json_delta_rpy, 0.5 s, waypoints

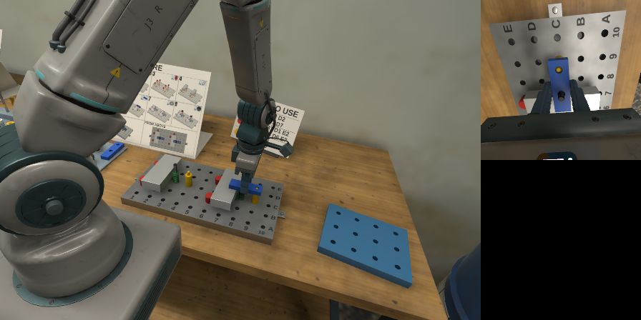R 412 -202 79, 0 0 -100, -100 1 0, 28. Base. Camera -131 -283 552, 80 15 -58, 25 -96 9

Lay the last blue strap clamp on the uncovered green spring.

{"arm": {"position": {"x": 0.1, "y": 1.6, "z": 5.4}, "rotation": {"roll": 0.0, "pitch": 0.0, "yaw": 0.3}, "grip": 0.42}}
